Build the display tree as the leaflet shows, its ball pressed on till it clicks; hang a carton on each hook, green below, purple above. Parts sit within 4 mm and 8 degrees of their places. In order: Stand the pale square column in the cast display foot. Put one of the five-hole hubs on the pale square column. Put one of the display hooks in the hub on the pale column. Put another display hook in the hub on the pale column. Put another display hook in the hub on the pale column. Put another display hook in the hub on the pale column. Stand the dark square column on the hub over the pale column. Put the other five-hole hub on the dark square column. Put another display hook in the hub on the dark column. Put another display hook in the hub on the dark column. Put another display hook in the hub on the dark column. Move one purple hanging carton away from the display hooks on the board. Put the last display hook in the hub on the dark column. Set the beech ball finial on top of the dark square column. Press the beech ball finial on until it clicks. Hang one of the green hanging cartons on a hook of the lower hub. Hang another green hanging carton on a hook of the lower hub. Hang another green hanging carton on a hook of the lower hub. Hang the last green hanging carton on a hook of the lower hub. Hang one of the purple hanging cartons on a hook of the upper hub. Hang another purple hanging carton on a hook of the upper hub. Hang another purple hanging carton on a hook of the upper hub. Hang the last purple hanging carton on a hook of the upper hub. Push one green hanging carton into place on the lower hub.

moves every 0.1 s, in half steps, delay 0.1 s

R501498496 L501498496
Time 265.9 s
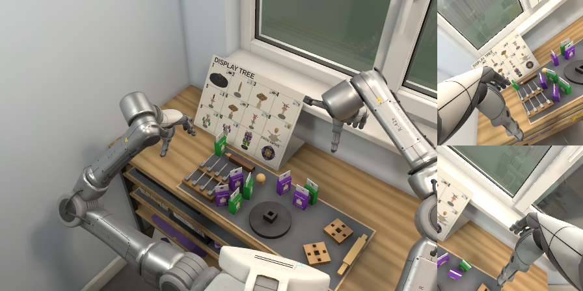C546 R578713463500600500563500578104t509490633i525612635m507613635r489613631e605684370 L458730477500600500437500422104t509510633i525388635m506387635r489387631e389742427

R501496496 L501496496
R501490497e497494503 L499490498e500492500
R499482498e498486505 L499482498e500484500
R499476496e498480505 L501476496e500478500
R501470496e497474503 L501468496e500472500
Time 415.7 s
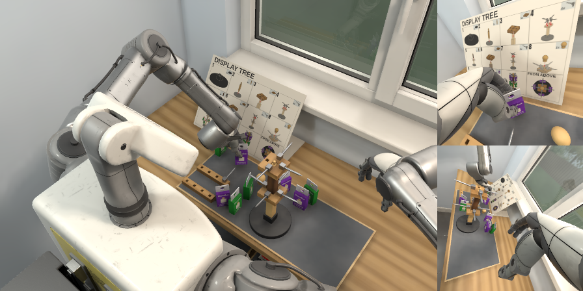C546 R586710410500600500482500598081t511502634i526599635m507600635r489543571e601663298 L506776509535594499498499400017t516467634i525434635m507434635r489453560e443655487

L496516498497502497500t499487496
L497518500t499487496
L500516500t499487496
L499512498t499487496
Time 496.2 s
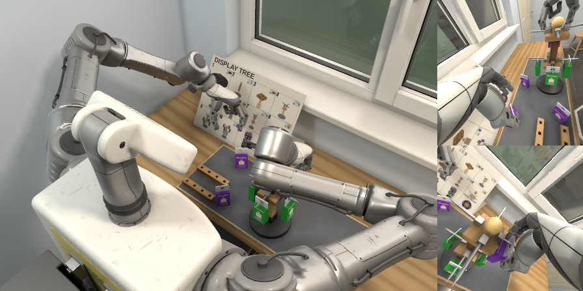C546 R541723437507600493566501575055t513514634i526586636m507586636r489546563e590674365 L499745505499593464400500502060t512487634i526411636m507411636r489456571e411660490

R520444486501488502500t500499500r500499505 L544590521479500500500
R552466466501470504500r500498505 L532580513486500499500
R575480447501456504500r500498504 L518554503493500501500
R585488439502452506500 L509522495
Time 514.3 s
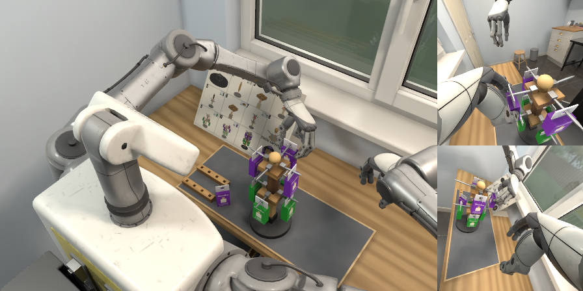C546 R586710410500600500482500598060t512512634i526589636m507589636r489543571e601650297 L541728461469588464423500564040t514478634i526422635m507422635r489454560e462650479

L483504483t501486497
L491502492t501486497
Lt501486497
Lt501486497i499507499
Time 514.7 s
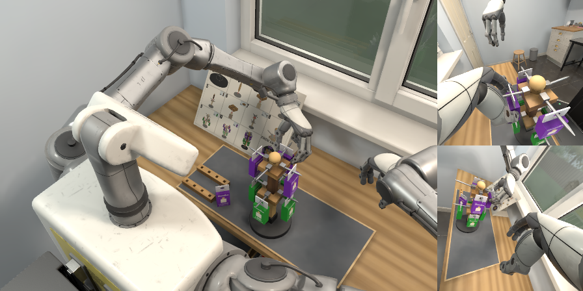C546 R586710409501600500482500598060t512512634i526589636m507589636r489543571e601650297 L539728459469588463423500564040t514478634i526422635m507422635r489454560e460650480

Lt501486497
L494498500t501493499i499503499m500504499
L493500501t500500501i501500500m500501500
Lt500501500i500499500m500499500
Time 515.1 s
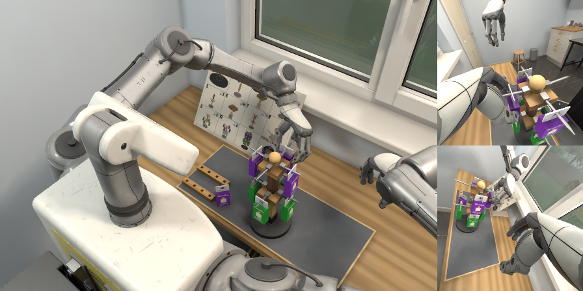C546 R586710410501600500482500598060t512512634i526589636m507589636r489543571e601650297 L539729459469588463423500564041t514478634i526422635m507422635r489454560e460650480

hold
Lt500500499i500499500m500499500
Lt500501500i500498500m500499500
L500486503t499504500i500495500m500494500r500500501
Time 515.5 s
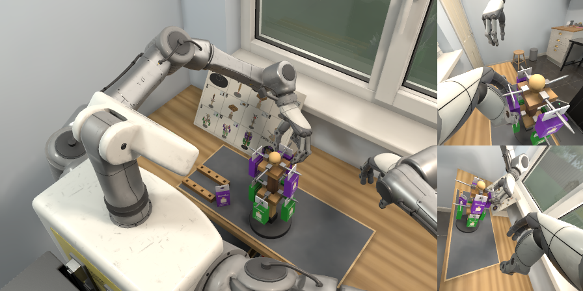C546 R586710410501600500482500598060t512512634i526589636m507589636r489543571e601650297 L539729459469588463423500564044t513480634i526420635m507420635r489454560e460650480

L510464512t499507500i500492500m500491500r500502505
L517444520i500493500r500501506
L518434521i500495500r500501506
L508422519r500501506
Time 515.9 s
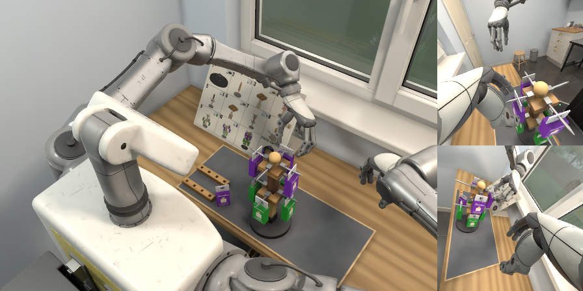C546 R586710410501600500482500598060t512512634i526589636m507589636r489543571e601650297 L542720462469588463423500564059t512487634i526412635m507411635r489455565e461647479

L492406515500498500500
L461430519498492501500r500501503e465450508
L426484531496486501500e433478526
L406530543494482502500r500500501e416508534
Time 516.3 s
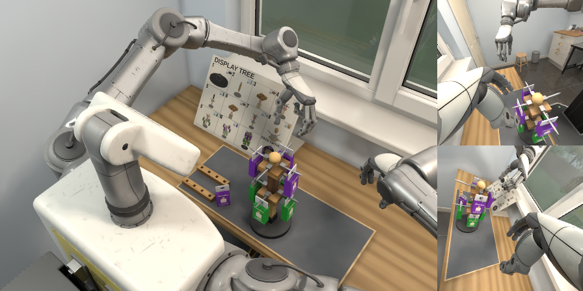C546 R586710409500600500482500598060t512512634i526589636m507589636r489543571e601650298 L535706468471587461420500559060t512487634i526411635m507411635r489457571e453636482

L401546547494480502500
L403552546494478502500
L404552542496478501500
L406556535496476501500
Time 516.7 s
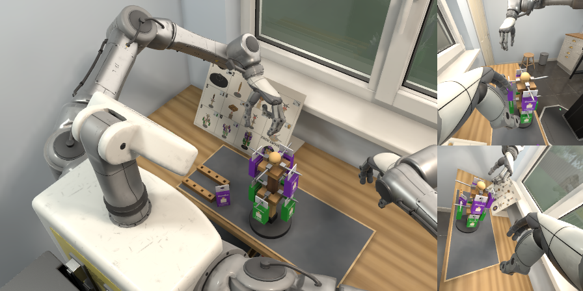C546 R586710410501600500482500598060t512512634i526589636m507589636r489543571e601650298 L517716476476586454412501547060t512488634i526411635m507411635r489456571e437639487

L408562528493474501500
L412572520491472502500
L417580513491468502500
L429588497491464502500
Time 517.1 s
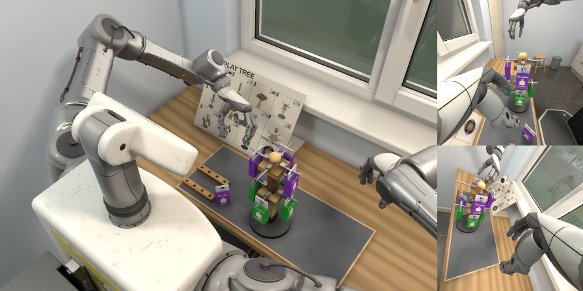C546 R586710410501600500482500598060t512512634i526589636m507589636r489543571e601650297 L499730481486583446404502528060t512488634i526411635m507411635r489456571e417645490

L445592478491462502500
L462594459493460504500e445554494
L483592443494460502500
L496588443493466501500
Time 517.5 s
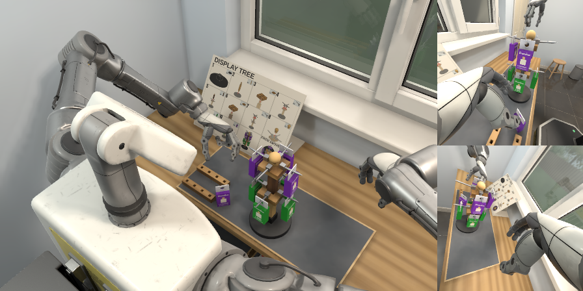C546 R585710410501600500482500598060t512512634i526589636m507589636r489543571e601650298 L489753474503578438400501496060t512488634i526411635m507411635r489456571e399660488

L500580453494476500500
L501558470497486500500
L501526486
L502504496502498499500
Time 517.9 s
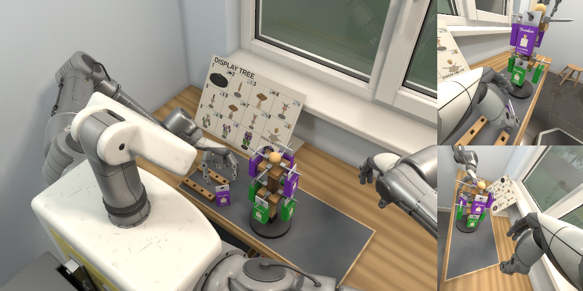C546 R585710410501600500482500598060t512512634i526589636m507589636r489543571e601650298 L489765468510576436401500484060t512488634i526411635m507411635r489456571e395671487

hold
hold
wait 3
L502498499
hold
